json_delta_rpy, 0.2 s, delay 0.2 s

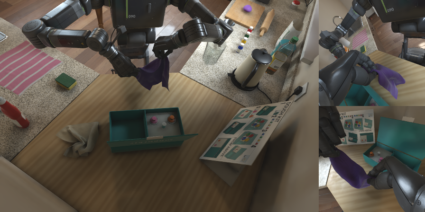R 406 -71 240, -28 56 -78, 94 31 -12, 0, tips 15 40 125, 22 51 126, 7 48 125, -10 43 56, -22 42 51. L 396 47 309, -1 0 -100, 60 80 0, 0, tips 16 -43 122, 23 -57 124, 6 -55 124, -10 -43 56, -22 -42 51. Base. Camera 1045 -199 988, -49 22 -85, 22 97 12

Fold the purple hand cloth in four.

{"right": {"position": {"x": 4.5, "y": -7.8, "z": 2.0}, "rotation": {"roll": -6.7, "pitch": -2.5, "yaw": -1.4}}, "left": {"position": {"x": 8.4, "y": 2.7, "z": -10.4}, "rotation": {"roll": 0.1, "pitch": 0.0, "yaw": 1.9}}}
